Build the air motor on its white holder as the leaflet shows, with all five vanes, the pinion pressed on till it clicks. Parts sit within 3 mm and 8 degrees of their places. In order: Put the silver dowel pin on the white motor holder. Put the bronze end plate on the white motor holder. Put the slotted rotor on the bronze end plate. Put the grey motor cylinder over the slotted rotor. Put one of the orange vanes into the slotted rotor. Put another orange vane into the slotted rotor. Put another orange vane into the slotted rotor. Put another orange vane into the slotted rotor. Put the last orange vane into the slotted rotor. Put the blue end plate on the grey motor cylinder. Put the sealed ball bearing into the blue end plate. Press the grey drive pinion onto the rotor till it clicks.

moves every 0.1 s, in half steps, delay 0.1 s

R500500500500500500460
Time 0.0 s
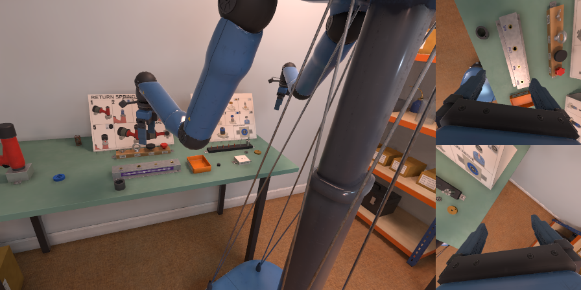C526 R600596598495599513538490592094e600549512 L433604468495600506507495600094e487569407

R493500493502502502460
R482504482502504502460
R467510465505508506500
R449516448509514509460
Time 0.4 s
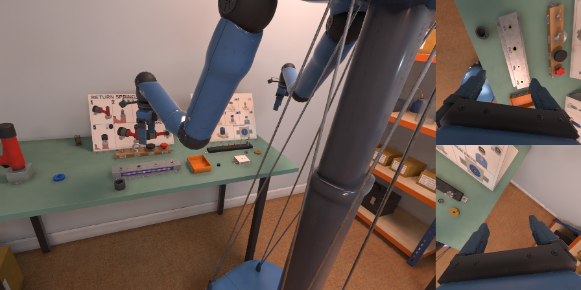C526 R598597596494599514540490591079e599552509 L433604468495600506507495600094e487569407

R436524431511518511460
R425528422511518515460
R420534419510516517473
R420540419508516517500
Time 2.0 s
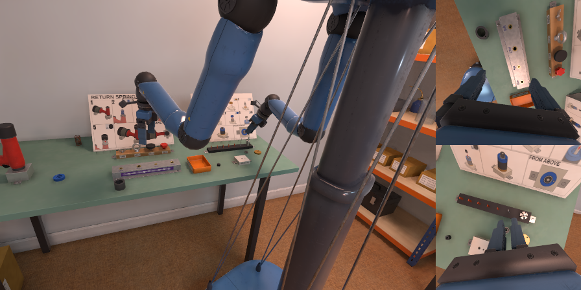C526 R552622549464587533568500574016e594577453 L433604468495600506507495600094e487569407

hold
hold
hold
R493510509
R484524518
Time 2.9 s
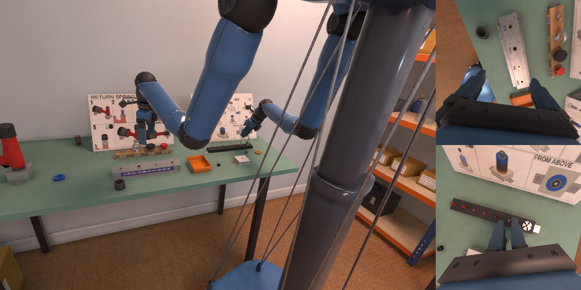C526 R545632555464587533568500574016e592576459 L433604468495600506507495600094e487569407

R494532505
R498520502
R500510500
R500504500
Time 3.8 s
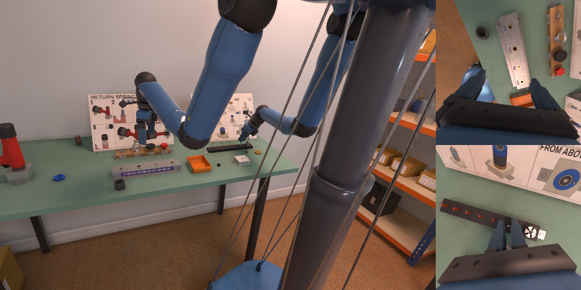C526 R544639556464587533568500574016e591575462 L433604468495600506507495600094e487569407

hold
hold
hold
hold
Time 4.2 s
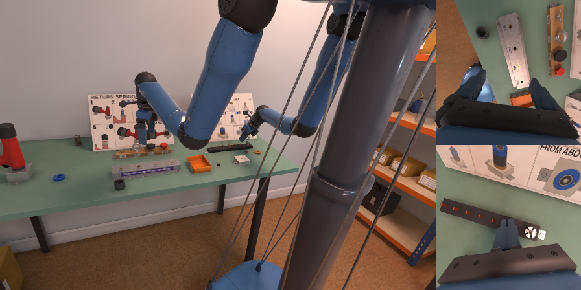C526 R544639556464587533568500574003e591575462 L433604468495600506507495600094e487569407

hold
R500488500
R502476498
R503464494
R507456487500498500500
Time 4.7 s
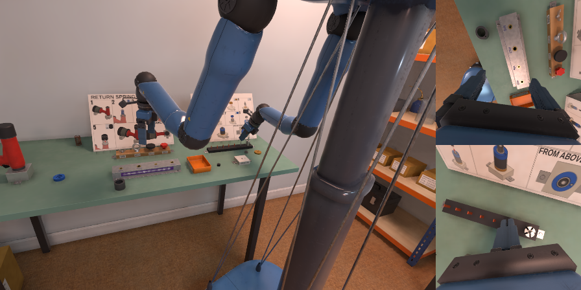C526 R544636556464587533568500574003e591576462 L433604468495600506507495600094e487569407

R517460464500496500500
R528470437500492500500
R535488423500490500500
R537504420500490500500
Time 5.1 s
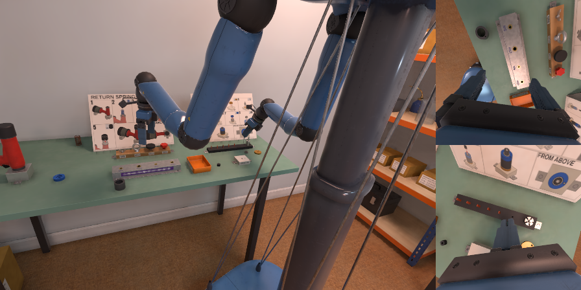C526 R548628549463587532565500576003e594577453 L433604468495600506507495600094e487569407

R532514433500492500500
R523518448498494500500
R515514467
R508508481500498500500
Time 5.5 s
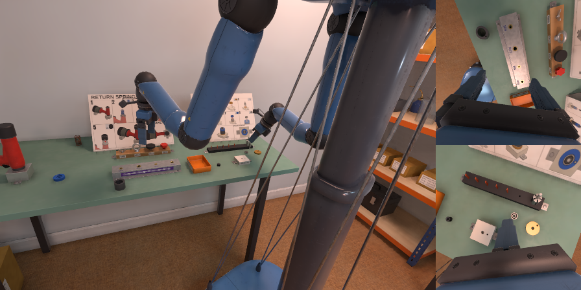C526 R555630534461587530560500580000e598577439 L433604468495600506507495600094e487569407

R505504491
R504502496
hold
R500500498
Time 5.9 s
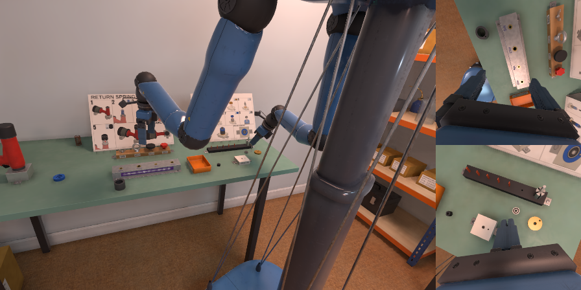C526 R556631531461587529560500580003e599576436 L433604468495600506507495600094e487569407

hold
hold
hold
R493500487
R482500474
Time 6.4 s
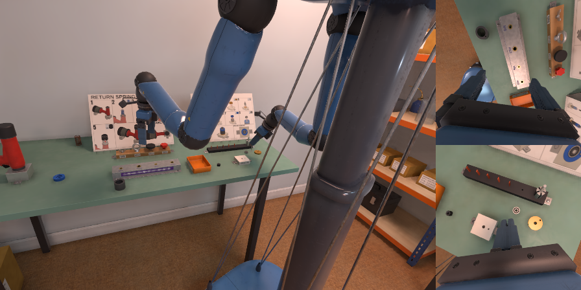C526 R556631530461587529560500580003e599576436 L433604468495600506507495600094e487569407

R475500462
R470500457
R468502457
R471502462
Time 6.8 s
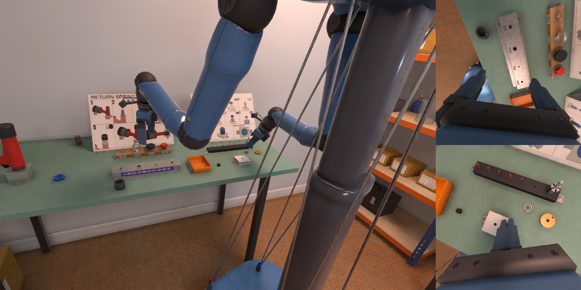C526 R550632522461587529560500580003e602576431 L433604468495600506507495600094e487569407

R482508474
R491514487
R497512494
R500508498
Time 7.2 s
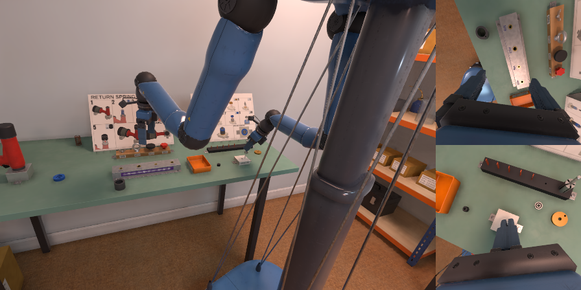C526 R546634517461587529560500580003e605575429 L433604468495600506507495600094e487569407

R500508500
R500506500
R500506500
R500506500
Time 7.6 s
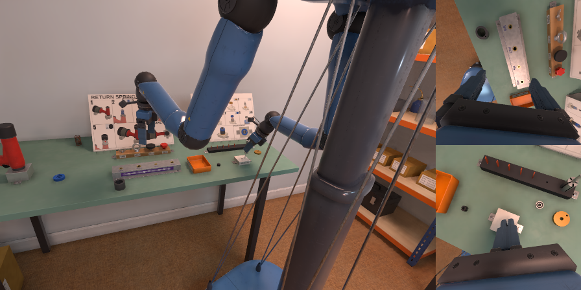C526 R546635517461587529560500580003e605575429 L433604468495600506507495600094e487569407

hold
hold
hold
R500504500
R500510500
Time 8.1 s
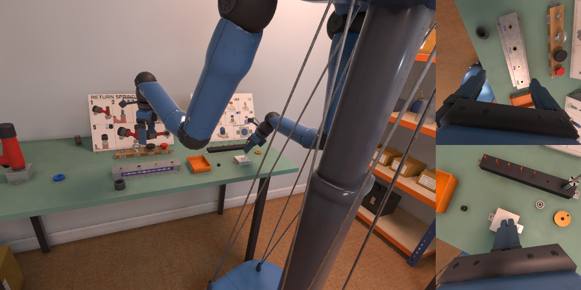C526 R546636517461587529560500580003e605575429 L433604468495600506507495600094e487569407

R500510500
R500508500500500500513
hold
hold
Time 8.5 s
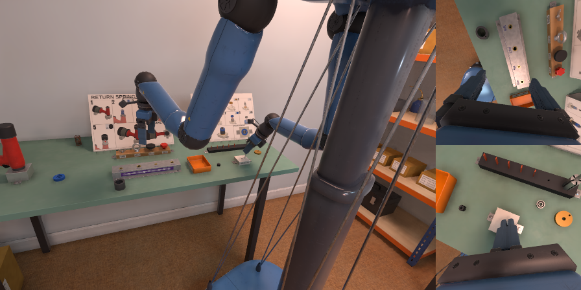C526 R546637517461587530560500580003e605575429 L433604468495600506507495600094e487569407

R500506500
hold
hold
hold
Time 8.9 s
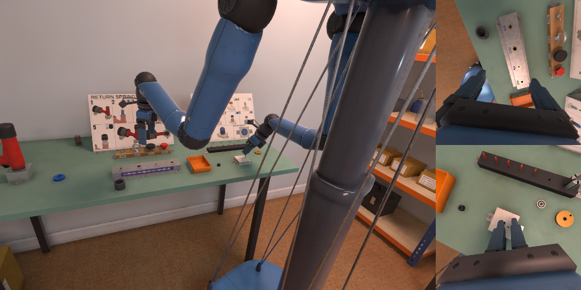C526 R546638517461587529560500580016e605575430 L433604468495600506507495600094e487569407

hold
hold
R500484500
R502468504
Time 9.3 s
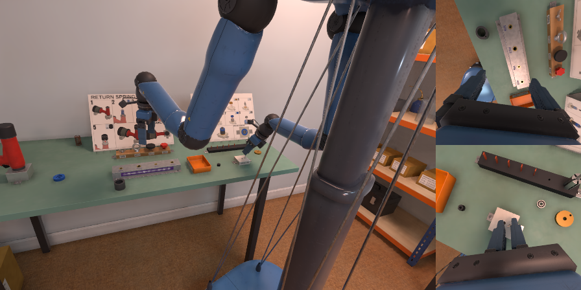C526 R546638517461587529560500580016e605575430 L433604468495600506507495600094e487569407

R516462517
R531466531500502500540
R549486554498506498540
R563510571498506498540
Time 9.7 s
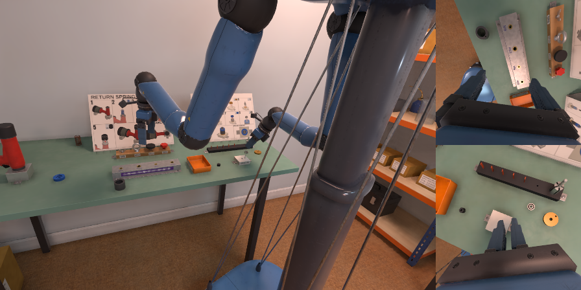C526 R551630522461587530561500579016e603575430 L433604468495600506507495600094e487569407

R565532574500504498540
R563544571500504498529
R551544558
R538536543
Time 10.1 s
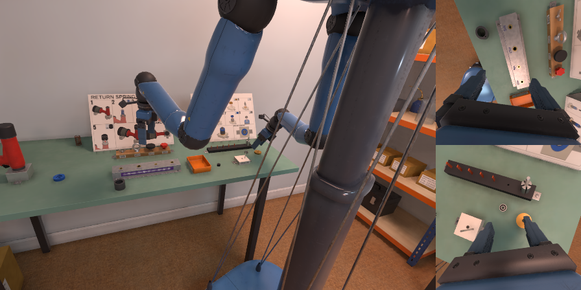C526 R565638538463588530563501577064e597577440 L433604468495600506507495600094e487569407

R526524526
R515512515
R507506507
R504504504
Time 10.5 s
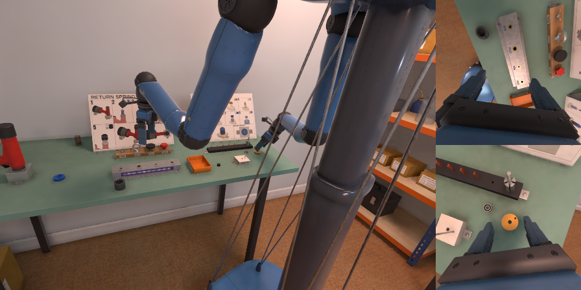C526 R570643543463588530563500577064e596577447 L433604468495600506507495600094e487569407

hold
hold
hold
R494506503500500500496
R491514509
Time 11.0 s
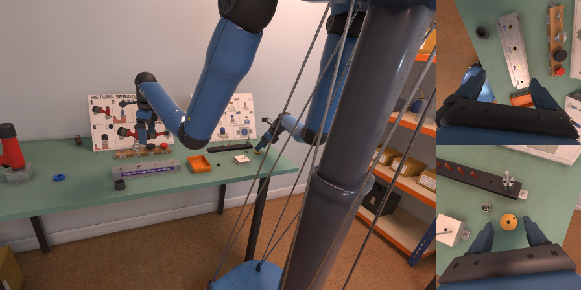C526 R570643544463588530563500577064e596577447 L433604468495600506507495600094e487569407

R489522511
R489524511
R493520507
R498514502
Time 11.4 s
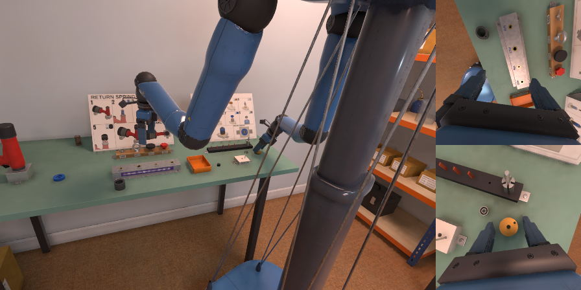C526 R568648546463588530563500577060e596577451 L433604468495600506507495600094e487569407

R500506500
hold
R500500500
hold
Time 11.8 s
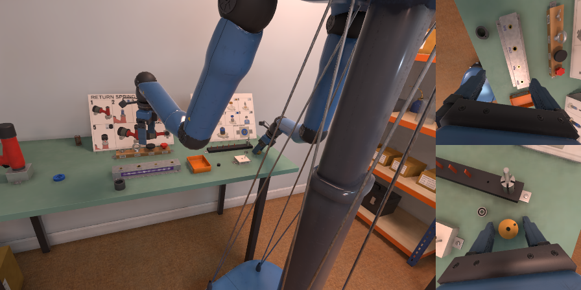C526 R567649546463588530563500577060e596577452 L433604468495600506507495600094e487569407

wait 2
R500500500500500500460
R500500498500500500460
R500498498500500500460
hold
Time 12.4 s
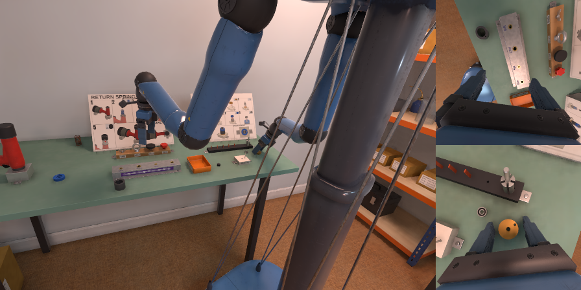C526 R567650546463588530563500577060e596577452 L433604468495600506507495600094e487569407

R500500500500500500460
R502500500500500500460
R502500500500500500490
R500500500500500500490
R500492500500500500490
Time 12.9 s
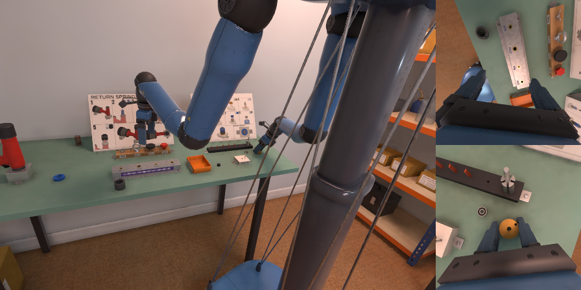C526 R567649546463588530563500577041e596577451 L433604468495600506507495600094e487569407

R500476500
R497458494506490495500
R496448482511470487500
R493448470518450478500
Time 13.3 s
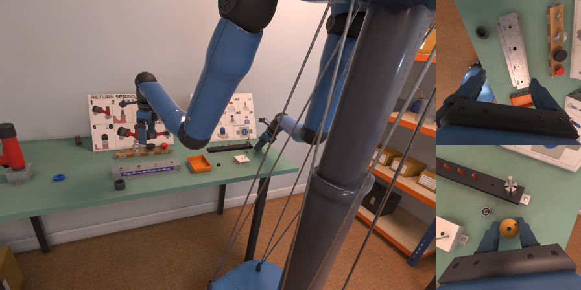C526 R567643545464588530558496581041e596577449 L433604468495600506507495600094e487569407

R489460463526434472500
R488474457529422467500
R488484459529418465500
R490490461529416463500
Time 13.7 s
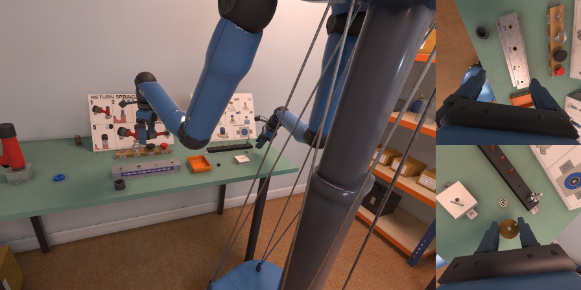C526 R565635537469590530506470595041e597577441 L433604468495600506507495600094e487569407

R491492463529414463500
R491494463527412463500
R489494465527412461500
R489492467527412461500
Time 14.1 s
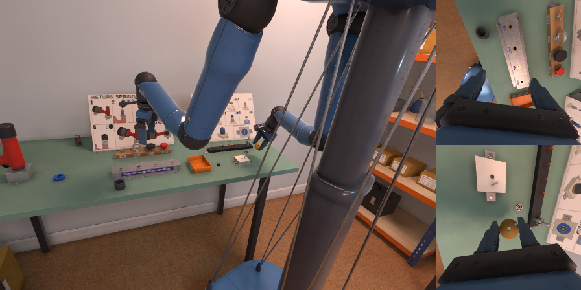C526 R563634528475592531438460568041e600576434 L433604468495600506507495600094e487569407

R489492467523412462500
R489494471523412462500
R490496473522412460500
R490494475521410460500
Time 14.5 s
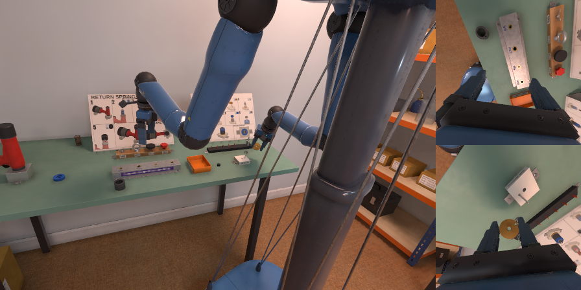C526 R560632521481592533403478505041e604575429 L433604468495600506507495600094e487569407

R490496475519410460500
R488496479518410458500
R486496481516410458500
R486496481514410457500
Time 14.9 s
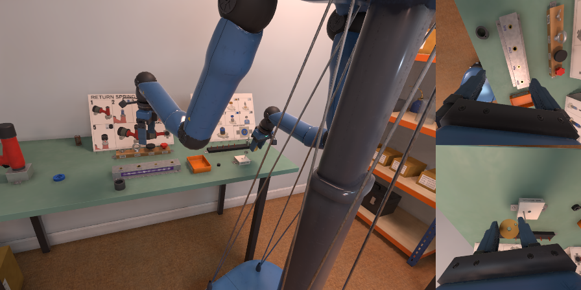C526 R558631516487593536421512439041e608574428 L433604468495600506507495600094e487569407

R484496481514410457500
R485496485514408457500
R485498487514410457500
R483498489512410455500
